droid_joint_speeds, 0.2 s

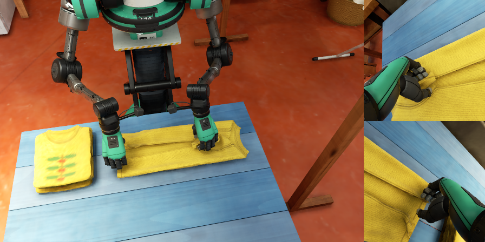R joints 29 24 -29 101 21 -88 31, 506 -154 33, -24 1 -97, 97 0 -24, 30, tips 15 24 125, 21 69 125, 4 69 125, -12 70 122, -28 71 109. L joints 25 16 -27 103 7 -95 42, 491 132 34, -23 -6 -97, -94 -24 24, 30, tips 15 -24 124, 21 -69 126, 4 -69 125, -13 -70 122, -28 -72 109. Torso joints 253. Base. Camera 1113 -51 988, -60 11 -79, 18 98 1

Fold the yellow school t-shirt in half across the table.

[-0.10, 0.05, 0.01, 0.15, -0.01, -0.03, 0.04, 0.69, 0.000, 0.000, 0.000, 0.000, 0.000, 0.000, 0.000, 0.000, 0.000, 0.000, 0.000, 0.000, 0.000, 0.000, 0.000, -0.14, 0.03, -0.03, 0.22, -0.05, -0.08, 0.06, 0.69, 0.000, 0.000, 0.000, 0.000, 0.000, 0.000, 0.000, 0.000, 0.000, 0.000, 0.000, 0.000, 0.000, 0.000, 0.000, 0.000, 0.000, 0.000, 0.00]
